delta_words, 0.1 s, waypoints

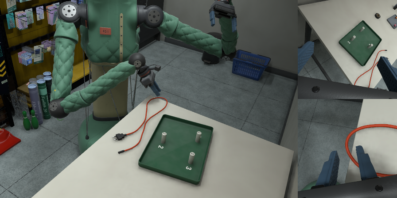R 107 811 1270, 59 81 -8, -13 0 -99, 30. L 390 433 1295, 0 58 -81, -95 -25 -18, 110. Camera 850, 4 56 83, 100 -7 0

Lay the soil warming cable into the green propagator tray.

R down 2 near 1 tipaway 0 L right 1 tipaway 0
